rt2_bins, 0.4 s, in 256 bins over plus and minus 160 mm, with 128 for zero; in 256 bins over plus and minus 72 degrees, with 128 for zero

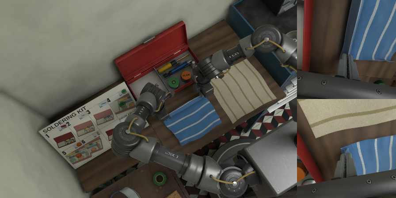R 468 96 40, -13 7 -99, -99 -2 13, 2. L 467 314 41, -13 -7 -99, -99 -1 13, 2. Base. Camera 76 415 1428, 35 -6 -94, -49 -86 -13

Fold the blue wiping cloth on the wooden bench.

0 143 128 112 128 122 128 255 143 128 113 128 122 128 254 128 128 128
